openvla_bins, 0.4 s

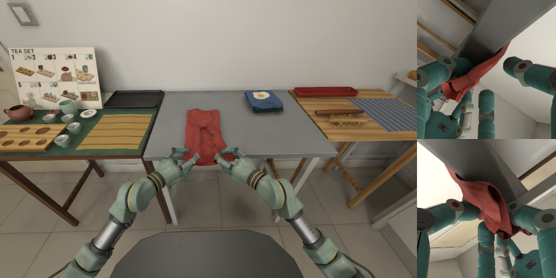R 45 62 639, -65 -40 65, -66 73 -21, 10, tips 0 -16 143, 10 5 141, -10 5 141. L -64 64 638, 61 -42 67, -69 -70 19, 36, tips 0 28 146, 22 -13 145, -22 -13 145. Base. Camera 485, 0 -75 -67

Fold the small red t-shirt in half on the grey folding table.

128 128 128 128 128 128 52 128 126 125 97 110 113 158 111 113 128 127 128 128 128 128 74 128 128 128 132 126 129 125 127 129 128 128 128
